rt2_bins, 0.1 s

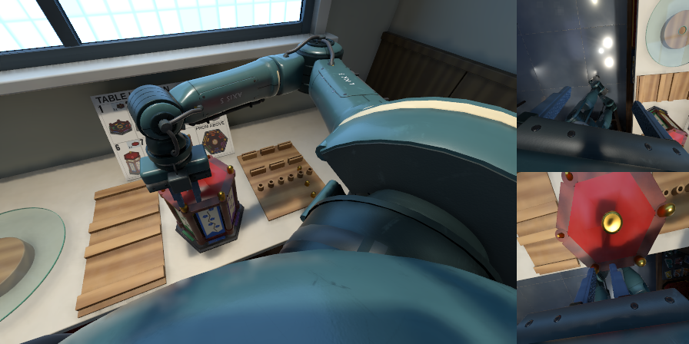R 363 -156 1005, 2 2 -100, -46 -89 -2, 25. L 298 332 1200, 0 0 -100, 70 -71 0, 110. Base. Head -49 48. Camera 79 -59 1373, 44 -51 -74, -76 -66 0

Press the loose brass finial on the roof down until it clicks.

0 128 128 128 128 128 128 197 128 128 128 128 128 128 0 128 128 128 128 128
